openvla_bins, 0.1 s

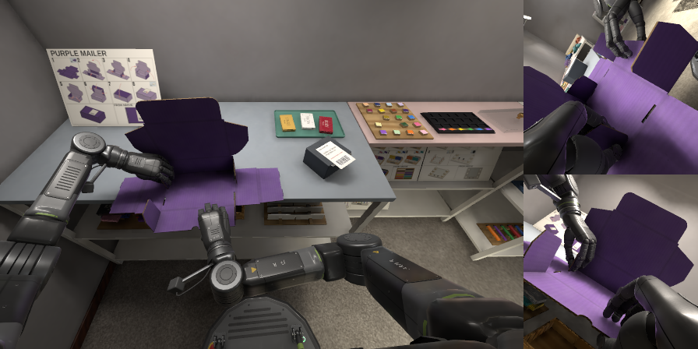R -166 140 593, -31 6 95, -20 -98 0, 22, tips 15 28 124, 21 64 124, 4 66 125, -12 64 122, -28 66 109. L -329 23 676, 19 41 89, -98 2 20, 0, tips 19 -46 122, 23 -58 126, 3 -54 126, -12 -52 121, -27 -51 109. Base. Head -5 47. Camera 1339, 1 -63 -77

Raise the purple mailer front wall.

128 128 126 126 128 128 0 129 130 126 128 127 127 128 127 127 128 128 128 128 128 128 128 128 128 128 128 128 0 128 128 128 128 128 128 128 128 128 128 128 128 128 128 128 128 128 128 128 128
